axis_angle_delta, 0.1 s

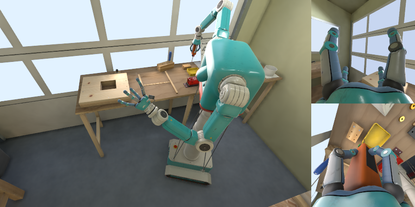R 146 -695 236, 4 -2 -100, -25 97 -3, 35, tips 0 -24 121, 25 0 121, 0 25 121, -23 0 121. L 513 280 420, 82 -24 51, -55 -52 65, 126, tips 0 73 123, 73 0 123, 0 -73 123, -73 0 123. Base. Camera 283 831 910, 11 -70 -70, -98 -19 3

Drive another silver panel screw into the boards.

right position: 0.9 -3.1 -0.8; rotation: -0.88 0.47 -0.05 0.1; gripper: 2.0; thumb: 0.0 3.0 -1.9; index: -4.2 0.0 -3.3; middle: 0.1 -4.2 -3.2; ring: 4.0 0.0 -3.1
left position: 0.2 0.0 -0.1; rotation: -0.18 0.98 0.13 0.1
base: 0.1 0.0 0.0
